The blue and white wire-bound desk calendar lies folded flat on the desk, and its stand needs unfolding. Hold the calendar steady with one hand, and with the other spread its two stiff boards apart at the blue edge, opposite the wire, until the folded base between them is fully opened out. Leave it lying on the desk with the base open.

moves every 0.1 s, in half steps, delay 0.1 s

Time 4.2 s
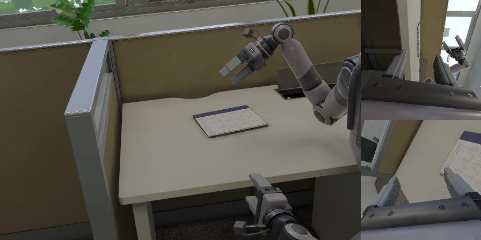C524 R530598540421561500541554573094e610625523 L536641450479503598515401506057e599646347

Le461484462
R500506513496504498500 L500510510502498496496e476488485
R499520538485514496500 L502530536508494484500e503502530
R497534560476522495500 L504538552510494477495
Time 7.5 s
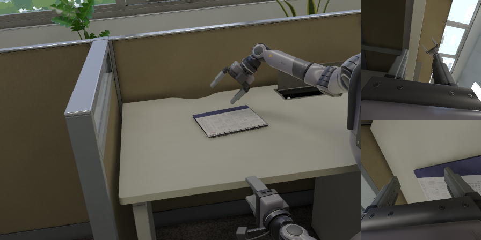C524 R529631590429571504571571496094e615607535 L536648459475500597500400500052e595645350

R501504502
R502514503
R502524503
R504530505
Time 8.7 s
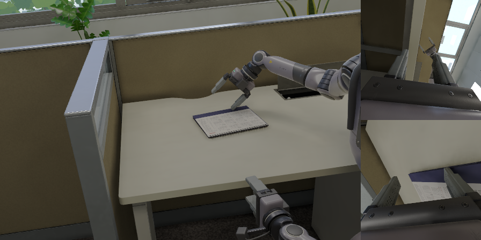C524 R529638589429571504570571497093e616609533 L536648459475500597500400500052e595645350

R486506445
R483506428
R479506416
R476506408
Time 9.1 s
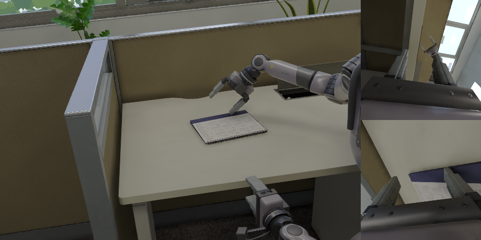C524 R525638575429571505571571497093e621613530 L536648459475500597500400500052e595645350

R476506405
R475506404
R475506404
R475506404
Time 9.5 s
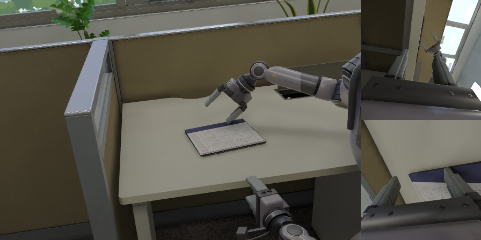C524 R521638558429571505571571497093e624615528 L536648459475500597500400500052e595645350

R475506401
R475506401
R475506404
R475506404
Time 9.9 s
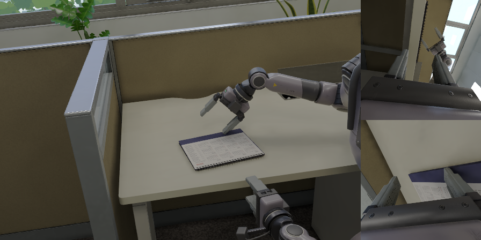C524 R515638538429571505571571497093e624618526 L536648459475500597500400500052e595645350

R475506404
R476506405497500500500
R477506412
R481506424
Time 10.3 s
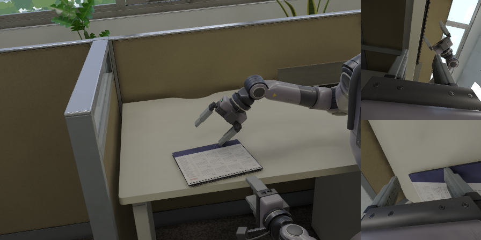C524 R510638519429571505571571497093e619620526 L536648459475500597500400500052e595645350

R486504441
R492504459
R494506475
hold
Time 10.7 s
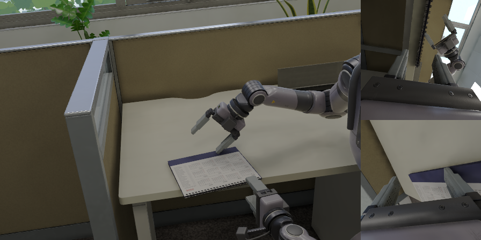C524 R507638509429571505571571497093e612622525 L536648459475500597500400500052e595645350

R499506496
hold
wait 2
L498500501e490496493
Le482492486
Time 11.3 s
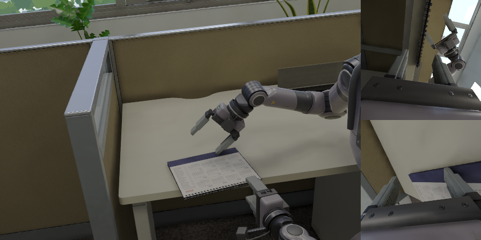C524 R507638508429571505571571497093e612622525 L536648459475500597500400500052e595645350

L497500500500500500497e479492486
R500504500 L496502505e485494496
R501502502 L496502511e486494505
L498500511e487494502
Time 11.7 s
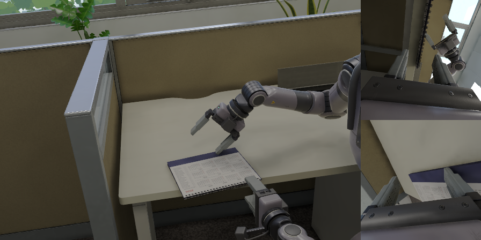C524 R507638508429571505571571496093e612622525 L536648461475500597500400500052e591643349

Le485492494
L498500501500500500496e483492490
L496502511e485492504
L494502522
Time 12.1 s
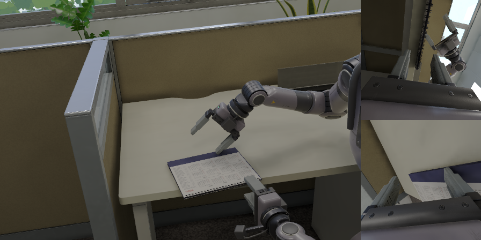C524 R507638508429571504570571496093e612622525 L536648461475500597500400500045e589642348

L496500521
Le490492503
L498502501498498501497
R500494500 L498502504e488494497
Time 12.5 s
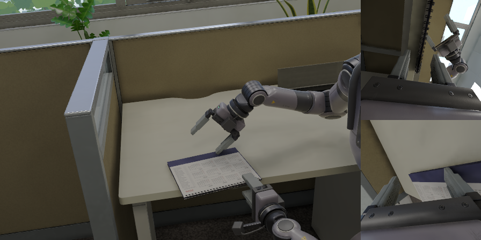C524 R507638508429571504570571496093e612622525 L535649465474500597500400500042e586640350

R501482502 L498502511500500500494e490494507
R516470495500492500500 L497500510
R540466487500484500500 L498500507500500500494
R564476479500476500500 L500500503500500500500
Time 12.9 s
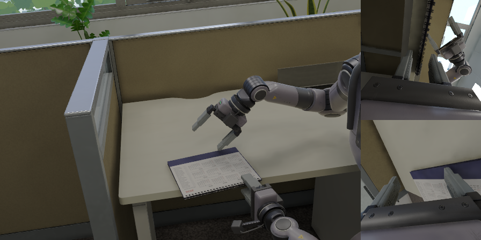C524 R510634508429571502571571499094e612621526 L534649466474500597500400500030e585639351

R579492475500468500500 L500500503500500500494
R581506471500466500500
R572516473498470501500 L500500500500500500494
R548524481500480500500e559498476
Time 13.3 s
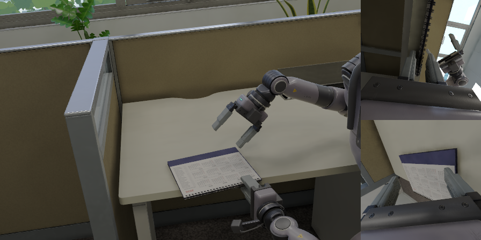C524 R526633502431571486569571514094e628621523 L534649467474500597500400500018e585639352

R517528490e529498488 L500500500500500500494
R501522494500498500500
L500498500500500500496
hold
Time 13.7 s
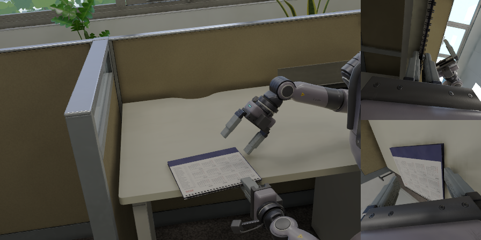C524 R530638500432571482568571519094e636621519 L534649467474500597500400500011e585639352

R500500500
hold
L500500500501500502497
L500500500501500502497
L500500500500500500497
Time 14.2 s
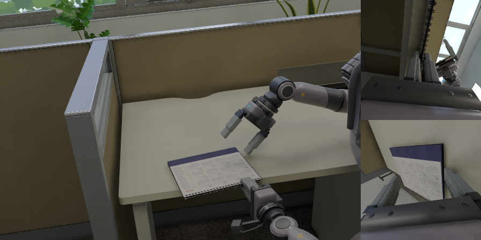C524 R530638500432571482568571519094e636621519 L534649467474500597500400500011e585639352

L500498500500500500497
L500498500501500502497
L500500500501500502497
L500500500500500500497
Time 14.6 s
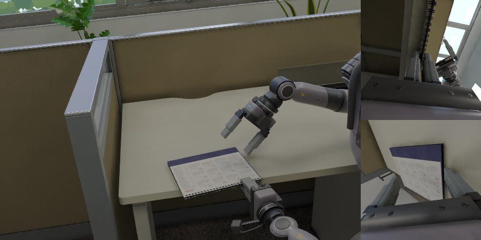C524 R530638500432571482568571519094e636621519 L534649467474500597500400500011e585639352

L500500500498500501497
L500498500498500501497
L500500500501500502497
L500500500501500502497
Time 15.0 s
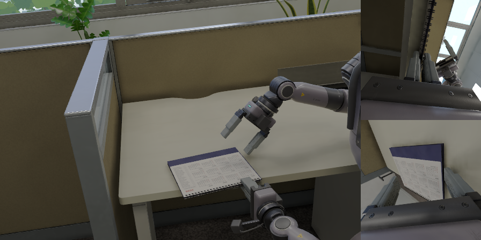C524 R530638500432571482568571519094e636621519 L534649467474501597500400500011e585639352

L502500499500500500497
L500498500498500501497
L500498500501500502504
L500500500
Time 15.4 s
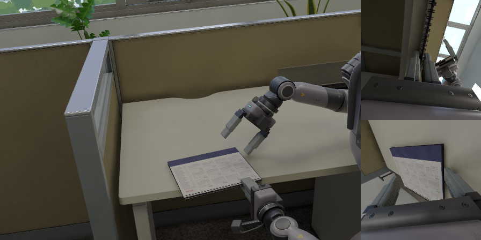C524 R530638500432571482568571519094e636621519 L534649467475500597500400500011e585639352

hold
hold
R500504500
R497510500
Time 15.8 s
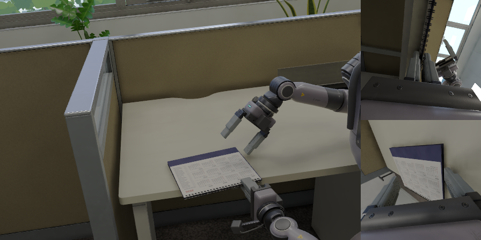C524 R530638500432571482568571519094e636621519 L534649467474500597500400500011e585639352

R494514499
R493516498
R490512497
R488506497
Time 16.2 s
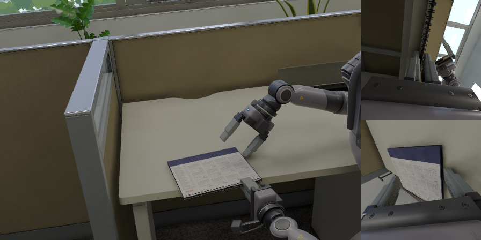C524 R528641499432571482568571519094e635622518 L534649467474500597500400500011e585639352

R488502497
R488500497498500504500
R492496499498500507500
R494494499498500507500
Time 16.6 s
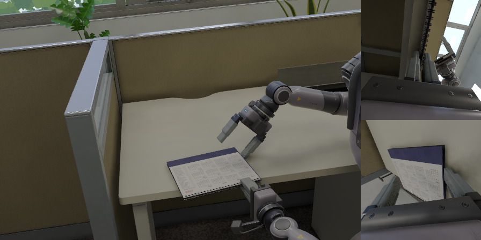C524 R527641499431570482568571518094e633623519 L534649466474500596500400500011e585639352

R497494500498500507500
R499492498499500508500 L504498502498504501500
R500492500497500510500
R500490500497500510500
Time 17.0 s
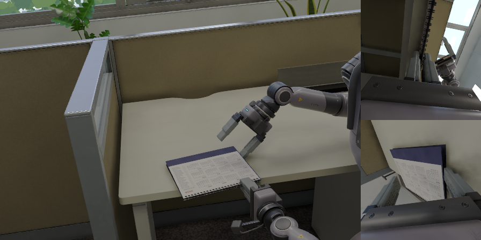C524 R526639499428567481565574518094e635624517 L534649466473500596499400500011e585639352

R500490500497500512500
R499488498496500518500
R500486500494500522500
R500484500492500523500
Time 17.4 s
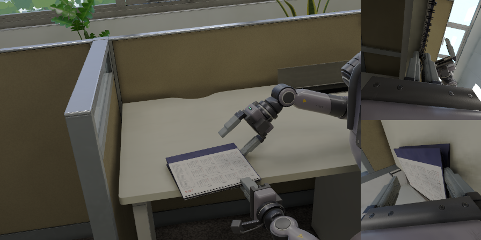C524 R526637499420557478555582515094e640626512 L534649467474500597499400500011e584639352

R497482500492502523500e526504475
R494482499493502520500e517504482
R489480498496500518500
R484478499496500515500
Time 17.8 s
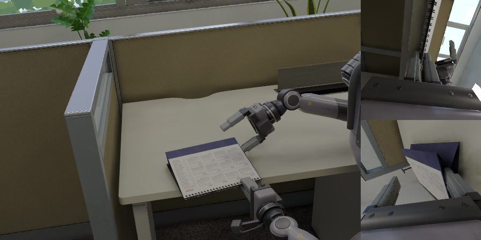C524 R525633499413543477542590511094e644627508 L534649467474500597500400500011e584639352

R485480504497500512500
R488484514498500507500
R490488520500500503500
R491490522
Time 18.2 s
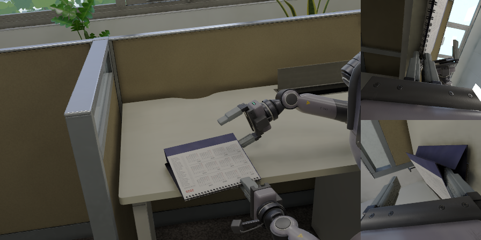C524 R523630501411538476536593510094e643627508 L534649467474500596500400500011e584639352

R494494519
R494496519
R496496518
R496494515
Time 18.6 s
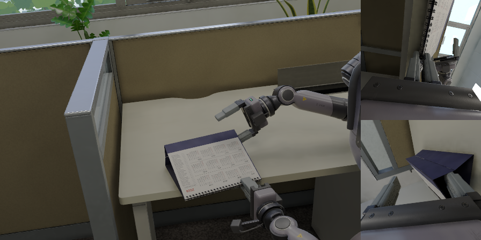C524 R522628505410537476536593510094e641626510 L534649467475501597500400500011e584639352

R497496510
hold
hold
hold
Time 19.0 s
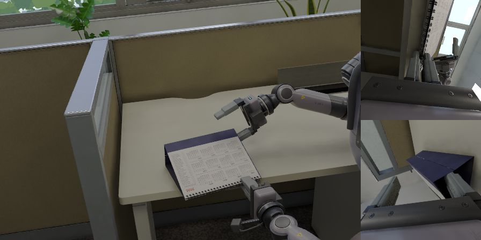C524 R521628506411538475537593509094e640626511 L534649467474500597499400500011e584639352

L501502494501500502536
R500498503 L501502492
R501498502
L500504493
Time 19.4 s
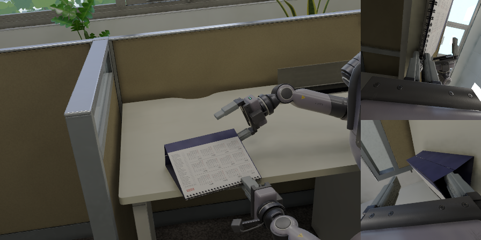C524 R521628506411538475537593509094e640626511 L534648467474499597500400499013e585639352

R501498502 L499504496498500501500
R500502497
R498504494
R494510492500498500500
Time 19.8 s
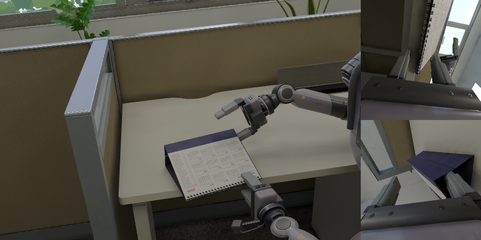C524 R522628506410537476536593510094e641626511 L534649466474500597500400500047e585639352

R490518487500496497500
R485524484502494496500
R484528482502494496500
R485530484500496497500
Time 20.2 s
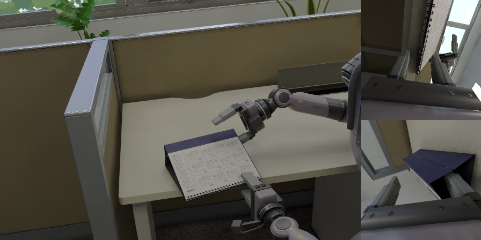C524 R518633502412540473538592512094e637627512 L534649466474500597500400500047e585639352

R492526489500498497500
R498520494e500498503 L500500497500500500505
R500514497e504496502 L503500488
R500510500e503498500 L506500475500500500514
